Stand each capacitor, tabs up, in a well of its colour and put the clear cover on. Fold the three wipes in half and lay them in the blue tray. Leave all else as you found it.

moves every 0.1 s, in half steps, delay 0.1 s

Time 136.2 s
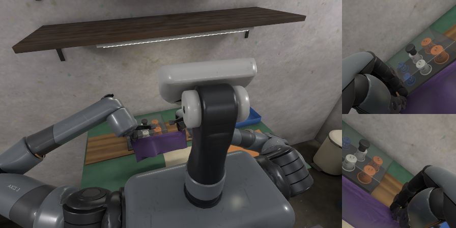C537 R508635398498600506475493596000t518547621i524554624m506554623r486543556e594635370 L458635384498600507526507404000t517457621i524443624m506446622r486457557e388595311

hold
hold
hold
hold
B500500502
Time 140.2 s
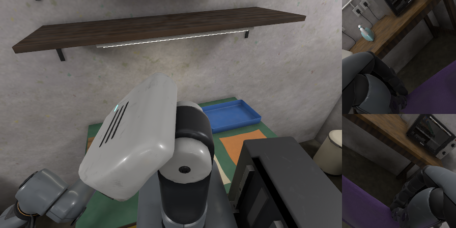C537 R400635295493600500401493492000t517547621i524555624m506553623r486543556e444636373 L405635243493600499599507508000t517456621i524443624m506447622r486457557e464594161

Li499514495 B479500499
B467500500
B457500500
Lm500508496 B448500500
Lt502482492 B442500500
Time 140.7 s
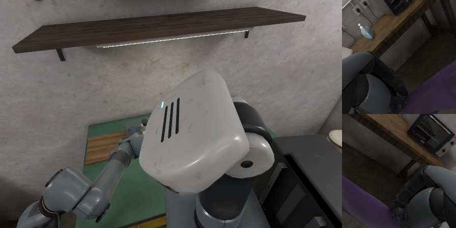C537 R416635296493600500400493493000t517547621i524555624m506553623r486543556e457635375 L421635244493600499599507507000t517456621i524444625m506447622r486457557e477595162

B437500500
B435500500
Li499514494 B435500500
B437500500
B441500500
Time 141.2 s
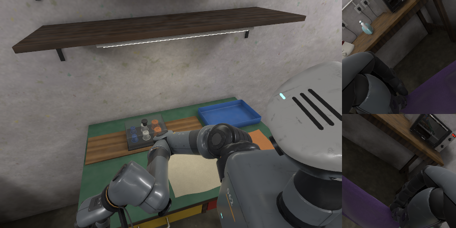C537 R451635299493600500401493493000t517547621i524555624m506553623r486543556e491635377 L455634247493600499599507507000t517456621i524444625m506447622r486457557e511595165

B449500500
B457500500
B467500500
B479500500
B490500500
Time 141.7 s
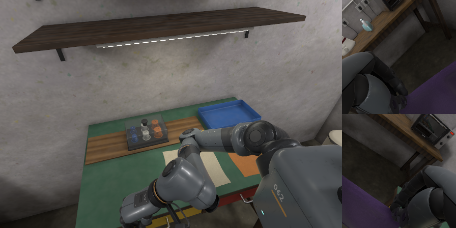C537 R475635301493600500401493493000t517547621i524555624m506553623r486543556e517635379 L480634249492600499599508507000t517456621i524444625m506447622r486457557e537595166

B498500497
B501500491
B501500482
B500500474
Re509532478 B499500467
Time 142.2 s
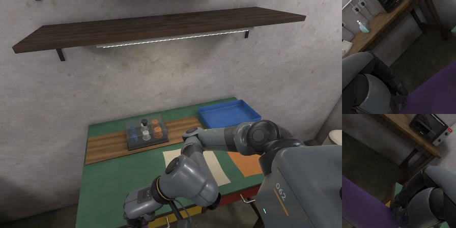C537 R476635304493600500400493496000t517547621i524555624m506554623r486543556e522635381 L479635252493600500600507504000t517456621i524443625m506447622r486457557e537595168

L501500502 B499500460
R501502502500502500500 B500500454
L498500501 B501500448
B500500443
B500500437
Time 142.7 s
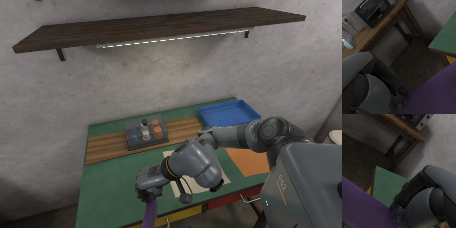C537 R481635326493600501401493516000t517547621i524555624m506554623r486543556e542639390 L474635275493600501599507485000t517456621i524444625m506447622r486457557e514595181

L503498501500502500500 B500500432
B500500427
Lm500508496 B500500424
R501500502 B500500420
B500500418
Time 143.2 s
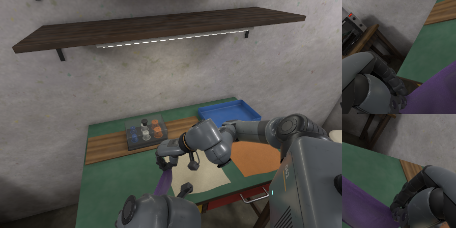C537 R494635352494600503408493539000t517547621i524555624m506554623r486543556e566639398 L475635304494600503592507461000t517456621i524444625m506447623r486457557e493595200

Re500506496 B500500416
B500500416
L500500500 B500500415
B500500416
Ri499487495 B500500416
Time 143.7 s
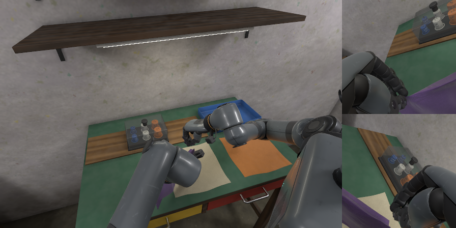C537 R522635381495600505427493568000t516548620i524555624m506551622r486543556e608640399 L487635343495600505573507432000t517456621i524444625m506447623r486457557e468595243

B500500419
B500500421
B500500424
B500500429
B500500434
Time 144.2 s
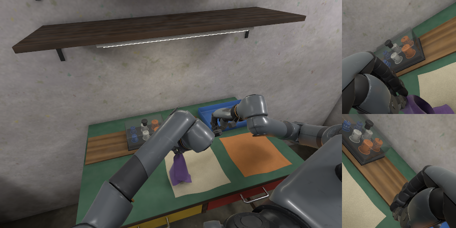C537 R550635396496600506448493585000t517548620i524555625m506551622r486543556e634640392 L506635368496600506552507415000t517456621i524444625m506447623r486457557e461595274

Rt502511495i499489496m500496498r500501498 B500500439
Rt501502499i499494498m500500501 B500500444
Rt500495501i500498499m500504502r500501498 L499500498 B500500451
Rt500494502i500499500r500500501 B500500457
R497498499t500495501r500499503 B500500464
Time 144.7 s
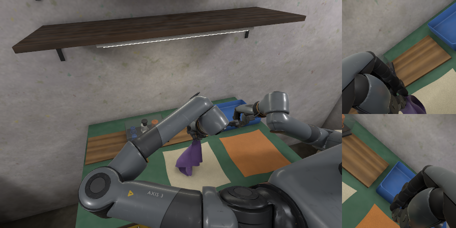C537 R574635403498600506467493594000t517545621i524555625m506553623r486543554e657640380 L525635384498600507533507406000t517456621i524444625m506447623r486457557e461595303

Rr500498505 L499498498 B500500471
Rt500501499i500498499m500499500r500498504 B500500478
Rt501512495i499493497m500494497r500499503e505494502 L497500499 B500500485
R497500499t503520491i499489495m500490495r500500501e529462517
Rt500493502i500501501m500502501e526466516 L499500498
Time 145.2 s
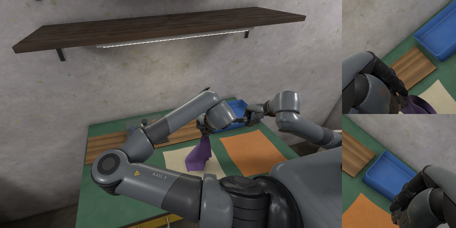C537 R584635404498600507475493597000t516544621i524553624m506553623r487541560e666639373 L534635390498600507524507403000t517456621i524444625m506447623r486457557e463594316

Rt500495503i500499501m500500502r500499507
Ri500499501
Rt500500501m500498501
Rt501504498i500496498m500497498r500500501
Rt502514494i499491496m500493496r500500497
Rt503522490i499487494m500489494
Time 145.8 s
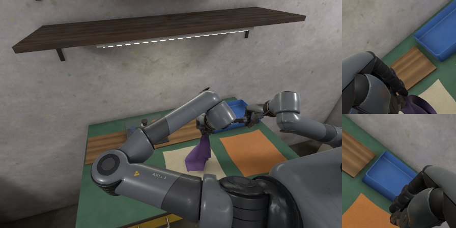C537 R583635404498600507475493597000t516541623i524552625m506551624r487540567e669635375 L533635390498600507525507403000t517456621i524444625m506447623r486457557e463594316

Rt504522490m500489495r500500497
Rt504521490r500500497
Rt503520490m500491495r500500497
Rt503519490i499489495m500492495r500500497
Rr500500497
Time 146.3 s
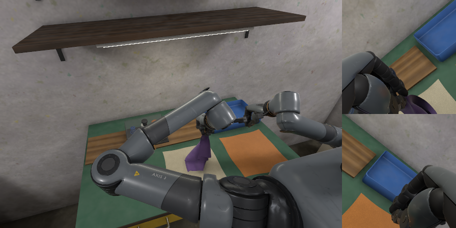C537 R583635404498600507475493597000t516544621i524551624m506549624r487540561e669635375 L533635390498600507525507403000t517456621i524444625m506447623r486457557e463594316

Rt503518490
Ri499490495m500493495r500501498
Rr500501498
Rt502517491i499491496m500493496
Rm500493496r500501499
Rt502516491m500494497
Ri499492497r500502499
hold
Rt503515491
Rt502508495i500496498m500498499r500501498 L500498500
R500500500499500503500t501501498i500500501m500502501 L500494500
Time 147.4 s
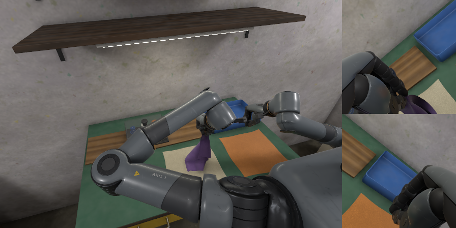C537 R584635404498600507475493597000t516543619i524551624m506549623r486543556e669635375 L533635390498600507525507403000t517456621i524444625m506447623r486457557e463594316

R500502500497498508500t501500499i500502501m500503502r500500499e499520485 L501490502
R500502500496498511500t500495500i500505501m500506502r500498504e494536474 L501486502
R501502502495498513500t499488502i501513502m500511502r500497509e488546468 L503478501
R501504502493498517500t500490503i501509501m500509502r500498507e487550460 L501474502
R501506502490496521500t500490503i501508500m500509501r500499506e484556450 L502468504
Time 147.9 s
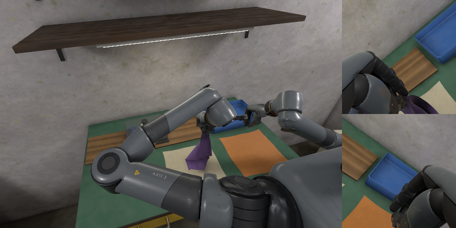C537 R583635404491599504474494596003t516537619i524558626m506556625r487541559e668641370 L534631390498600507525507403000t517456621i524444625m506447623r486457557e464593317

R499506503490496525500t500496502i500502499m500503500r500500505e480558441 L503462505
R502508504491496527500t500495501i501505499m500505499e478556437 L504458504
R502508504489496528500t501499501i500501499m500501499r500500502e481548438 L504454504
R499508503487494529500t501495501i501506500m500506500e488536444 L503454505
R499508503488494530500t500499501i500502500m500502500 L503454505
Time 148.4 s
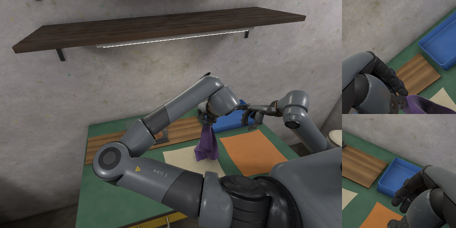C537 R582637404468594493472497596022t516527623i525566625m506565625r487541567e663656355 L534621391498600507525507403000t516456621i524444625m506447623r486457557e465590320

R499510503488496530500t500494500i501506500m500506500 L503454505
R499510503488496530500t500498500i500502499m500502499 L504454504
R499510503488496530500t500495500i500504500m500505500 L504454504
R500510504488494530500t500498501i500502500m500503500 L503454505
R500510504488494530500t500495500i500505500m500505500 L503454505
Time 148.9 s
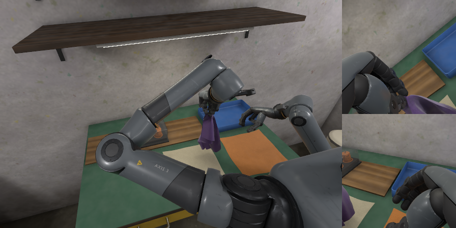C537 R581639405443580481468500595032t516522623i526571625m506571625r487540567e661663341 L535608393498600507525507403000t516456621i524444625m506447623r486457557e467586324

R499510503487496529500t500497500 L504454504
R499510503487496529500t501496500i500504500m500504500 L503454505
R499510503488496530500i500503500m500504500 L503454505
R499510503488496530500t500495500i500504500m500504500 L504454503
R499512503489494528500i500504500m500504500 L504456503
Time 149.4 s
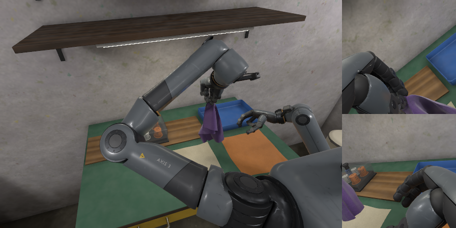C537 R580641405424558470463500593044t517517624i526577625m506578625r487540567e658666330 L536596394498600507525507403000t516456621i524444625m506447623r486457557e469581328

R498510501490494525500t500496500i500504500 L503462505
R498508501491496522500t500497500m500503500e512500488 L503468505e507474501
R496506502493498517500t500495500i500504500m500504500e519498493 L502474504e504472496
R498506501494498514500i500502500m500504500 L501478502
R500504500494498510500t500495500i500504500m500504500 L500484500
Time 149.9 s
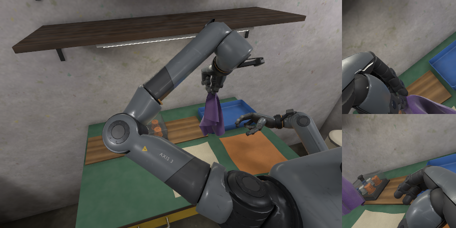C537 R579643405415537462459500591055t517511624i527583625m506583625r487540567e657667325 L537586395498600507525507403000t516456621i524444625m506447623r486457557e471575330

R500502500496498506500t500494500i501506500m500506500 L500490500
R498502501 L501494502
hold
hold
hold
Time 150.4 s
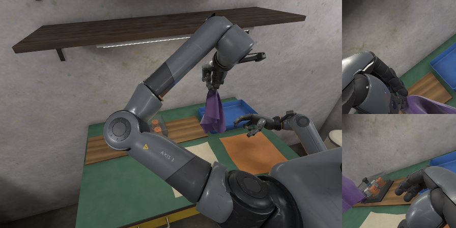C537 R579644405414531460458500591069t517504624i527589625m506590625r487540567e657668324 L537583396498600507525507403000t516456621i524444625m506447623r486457557e472574330

hold
hold
hold
hold
hold
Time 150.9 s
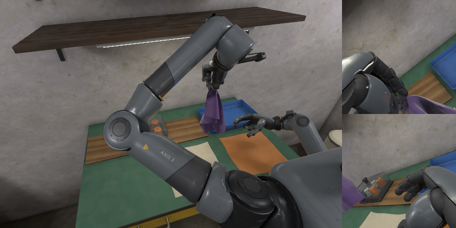C537 R579644405414531460458500591070t516504624i527590625m506590625r487540567e657668324 L537583396498600507525507403000t516456621i524444625m506447623r486457557e472574330

hold
hold
hold
hold
hold
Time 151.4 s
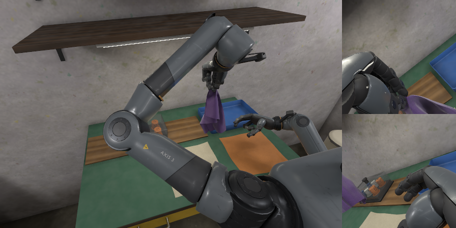C537 R579644405414531460458500591070t516504624i527590625m506590625r487540567e657668324 L537583396498600507525507403000t516456621i524444625m506447623r486457557e472574330

hold
R499498498499502503500 L499496498
R499498498498504505500 L499492498
R497498495499504507500e501500484 L500486500
R495496494498506510500e508500480 L502480499e503482496
R494494492496508515500e512498474 L502474499e505472491
R493492490495510518500e503500465 L500468500e506474495
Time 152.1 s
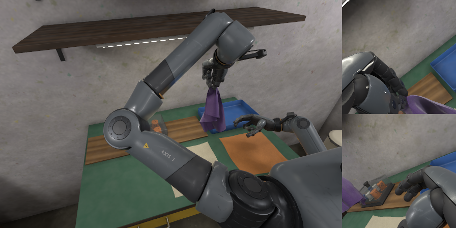C537 R578643405411526463462499592070t516504624i527590625m506590625r487540567e657668321 L537580396498600507525507403000t516456621i524444625m506447623r486457557e473572330

R491490487494512523500e499500458 L500462500
R488490486493514526500e504498454 L499456498e511474499
R487490487493516526500e506496453 L499452498e511466495
R488488486494518528500e506494454 L500450500e512468496
R488490484494516528500e506494457 L502454499e513468496
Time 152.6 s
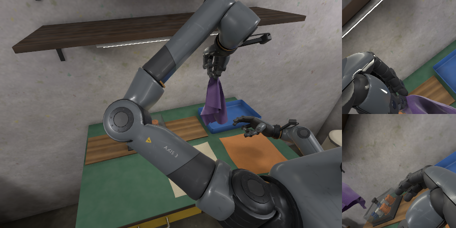C537 R575640402404505474474498596070t517504624i527590625m506590625r487540567e658667310 L537570396498600507525507403000t516456621i524444625m506447623r486457557e475564329

R487490487493514526500e506492463 L502456499e513468494
R488490488494514523500e508492471 L500460500e512474496
R490492489494512519500e509492478 L498466501
R494496492495510516500e502496481 L500472500
R495496494497508513500e491498482 L502478499e507484496
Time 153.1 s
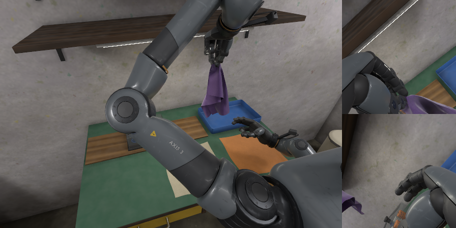C537 R572636399403480489489499599070t517504624i527590625m506590625r487540567e660665300 L537557396498600507525507403000t516456621i524444625m506447623r486457557e479557329

R496496496497504508500 L500486500e505484491
R496496496498502505500 L500490500e502486490
L500494500
hold
hold
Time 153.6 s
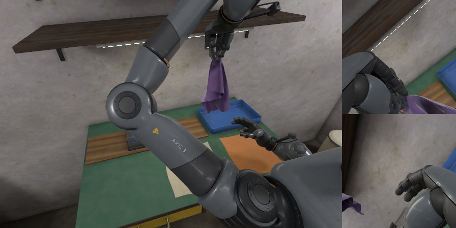C537 R570635398404474492492500600070t517504624i527590625m506590625r487540567e658665298 L537554395498600507525507403000t516456621i524444625m506447623r486457557e480554327

L500502500
hold
hold
hold
hold
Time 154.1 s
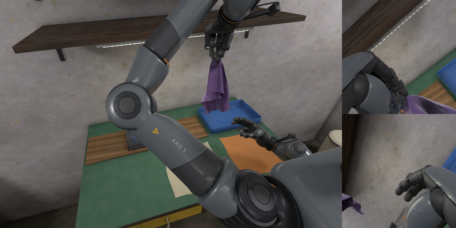C537 R571635398404474492492500600070t517504624i527590625m506590625r487540567e658665298 L537554396498600507525507403000t516456621i524444625m506447623r486457557e479554327

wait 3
R500498500 L500502500
R499496503501500497500e509502509 L499506503
R496492504501500493500e509502513 L498510505
R491490504500502491500e499504512 L498514505
R489486505501502488500e487506511 L499518507
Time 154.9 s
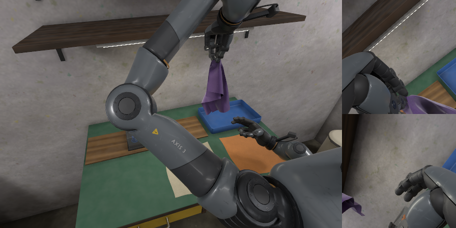C537 R570635398403477492492500600070t517504624i527590625m506590625r487540567e659665300 L537556396498600507525507403000t516456621i524444625m506447623r486457557e479555327

R488484508502502486500e479508512 L497524508
R487480511501502484500e476508519 L496530511
R484478512501502479500e478510529 L495534513
R482476513502502477500e478510537 L496536515
R482474513502502477500e483510546 L496538515
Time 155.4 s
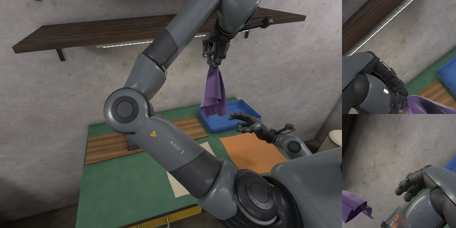C537 R566631401401491493493500600070t517504624i527590625m506590625r487540567e655667305 L536563399498600507525507403000t516456621i524444625m506447623r486457557e477557327

R482474513500502478500e491506554 L498538514
R484476512501502479500e499504556 L497536513
R486480512502502481500e500500554 L496530511
R487484509501502484500e499500547 L498526510
R490486507501500488500 L499520507
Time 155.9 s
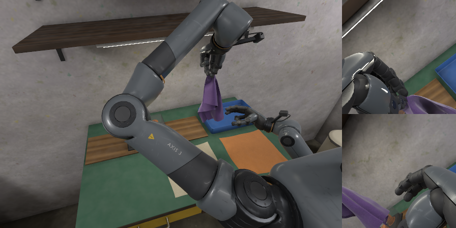C537 R562624405401513495495500600070t517504624i527590625m506590625r487540567e652668321 L535573403498600507525507403000t516456621i524444625m506447623r486457557e475562327

R492488506502500490500 L498516505
R495490503501502493500 L498510505
R496494500500500496500e507496519 L499506503
R498498501e512496516
Re505498506
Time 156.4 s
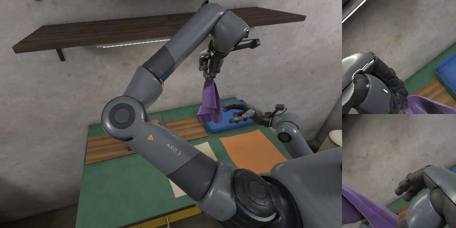C537 R560622406402520496496500600070t517504624i527590625m506590625r487540567e652668326 L534577404498600507525507403000t516456621i524444625m506447623r486457557e475563327

hold
L500500500
hold
hold
hold
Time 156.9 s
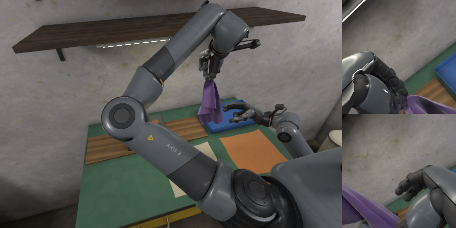C537 R560622406402521495495500600070t517504624i527590625m506590625r487540567e653668327 L535577404498600507525507403000t516456621i524444625m506447623r486457557e475563327

hold
hold
hold
hold
hold
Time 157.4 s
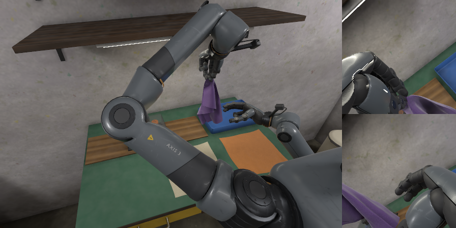C537 R560622406402521495495500600070t517504624i527590625m506590625r487540567e653668327 L535577404498600507525507403000t516456621i524444625m506447623r486457557e475563327

hold
hold
hold
hold
R496500500
R491502500t500501500i500499500m500499500
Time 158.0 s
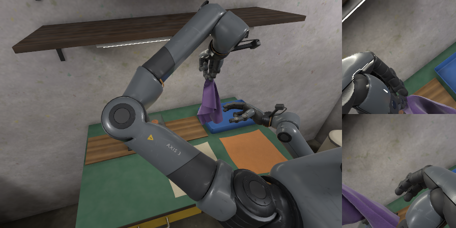C537 R560622406402521495495500600070t517504624i527590625m506590625r487540567e653668327 L535577404498600507525507403000t516456621i524444625m506447623r486457557e475563327

R484502499t500505500m500497499r500500499e495500507
R477504498t500502500m500498500e496500511
R470506499t500504500i500498500m500498500e491500509
R468508498t501511500i500494500m500495500r500500497e493498512
R470506497t501500500i500501500m500499500r500500501e496498515
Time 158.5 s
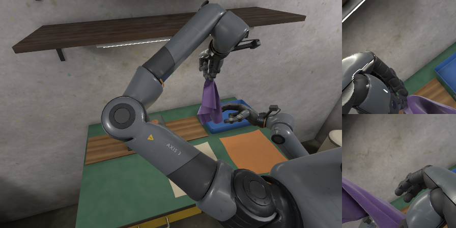C537 R554624406402521495495500600063t517508624i527588625m506587625r487540566e651668329 L535577404498600507525507403000t516456621i524444625m506447623r486457557e475563327

R475506499t500497500i500499500e496498515
R479504499m500501500r500500502e494500510
R484502499i500499500
R488502499
R493502499
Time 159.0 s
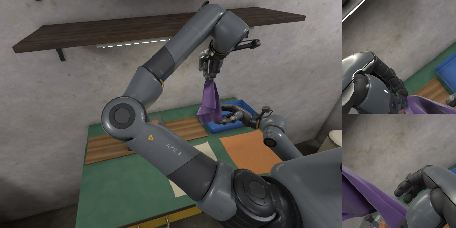C537 R548625406402521495495500600063t517507624i527586625m506586625r487540567e649668332 L535577404498600507525507403000t516456621i524444625m506447623r486457557e475563327

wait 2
R500500500t500502500i500498500m500497500
Ri500499500m500498500
Rt500511499i500495499m500495499r500500498
Rt500500499i500501500m500499500r500499500
Rt500508500i500496500m500494500r500500499
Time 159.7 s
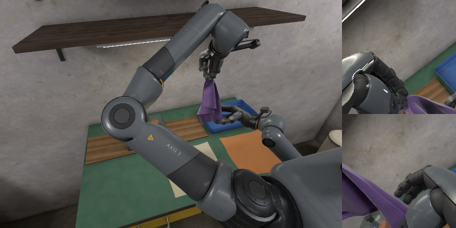C537 R547625406402521495495500600053t517513623i527583625m506582624r487540566e649668332 L535577404498600507525507403000t516456621i524444625m506447623r486457557e475563327

Rt500499500i500498500m500499500r500500501
Rt500506500i500496500m500498500r500501500
Rt499500500m500499500r500500501
Rt500503500i500498500m500498500
Rt501512499i499493500m500493499r500500498
Rt502522496i499488499m500489498r500500497
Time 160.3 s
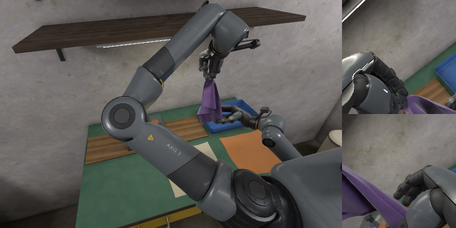C537 R547625406402521495495500600046t517517623i526579625m506579624r487540567e649668332 L535577404498600507525507403000t516456621i524444625m506447623r486457557e475563327

Rt502525494i499487498m500487497r500500497
Rt501515496i499490498m500490498r500500497
Rt500502500i500495499m500495500r500500497
Rt499496502i500499500
Rt499492503i500502501m500502502r500500501
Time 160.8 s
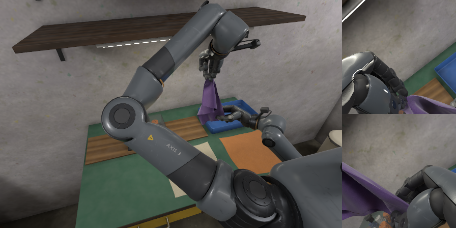C537 R547625406402521495495500600008t518540619i525564623m506564622r487540562e649668332 L535577404498600507525507403000t516456621i524444625m506447623r486457557e475563327

Rt499488503i500505502m500505502r500500503
Rt499486503i501506502m500507502r500500505
hold
Ri500502500
hold
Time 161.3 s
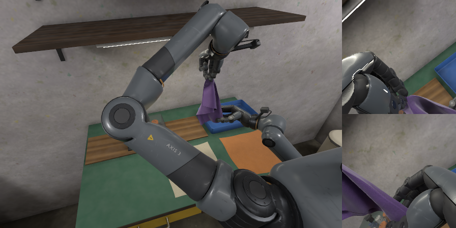C537 R547625406402521495495500600030t517524624i526570625m506571625r487540566e649668332 L535577404498600507525507403000t516456621i524444625m506447623r486457557e475563327

hold
Rt500502500i500498500m500498500
Rt500507499i500497499m500497499
Rt501512498i500495499m500495499r500500497
Rt501514497i500494499m500494498
Rt501512497i500494499m500494498r500500497
Rt501516495i499491498m500492497r500500497
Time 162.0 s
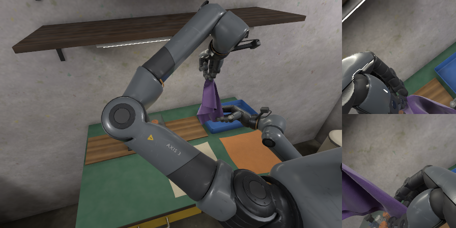C537 R547625406402521495495500600012t518536621i525564624m506565623r487540564e649668332 L535577404498600507525507403000t516456621i524444625m506447623r486457557e475563327

Rt501509497i500494499m500495499r500500497
Rt500501500i500498500m500498500r500500497
Rt500496502m500501501r500500497
Rt499494503i500501501m500501502
Rt499494503m500502502r500501498
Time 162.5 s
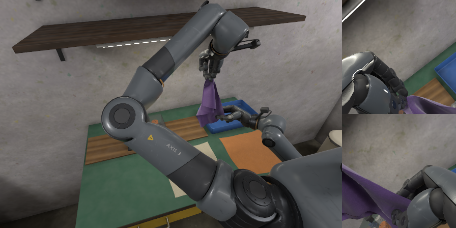C537 R547625406402521495495500600001t518542620i525559623m506560622r487540559e649668332 L535577404498600507525507403000t516456621i524444625m506447623r486457557e475563327

Rt499495502
Rm500500501r500501501
Rr500500503
Rr500500503
Rt500499501r500499503
